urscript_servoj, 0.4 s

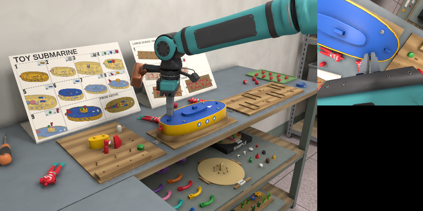R joints 3 6 101 0 72 -21, 710 -32 69, 0 0 -100, -32 95 0, 7. Base. Camera 255 755 460, 50 -78 -38, -84 -54 -1
servoj([0.0497, 0.1121, 1.7681, 0.0034, 1.2599, -0.3740])
rq_move(238)
set_base([0.000, 0.000, 0.0000])

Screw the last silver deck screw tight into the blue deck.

servoj([0.0503, 0.1108, 1.7703, 0.0027, 1.2553, 0.6136])
rq_move(254)
set_base([0.000, 0.000, -0.0001])
